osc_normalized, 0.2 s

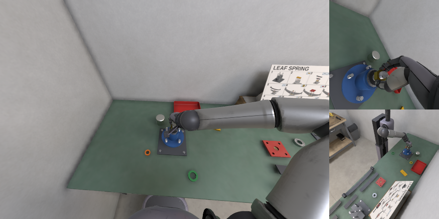R 433 -19 174, 0 0 -100, 93 36 0, 25, tips 11 21 104, 20 58 105, 5 59 105, -9 36 47. Base. Head 4 49. Camera 129 4 645, 66 5 -75, 7 -100 0

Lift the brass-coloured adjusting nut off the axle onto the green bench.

[0.000, -0.001, 0.124, -0.001, 0.006, 0.026, 0.76, 0.012, 0.001, 0.004, 0.000, 0.000, 0.000, 0.000, 0.000, 0.000, 0.000, 0.000, 0.000, 0.000, 0.000, 0.000, 0.000, 0.000]
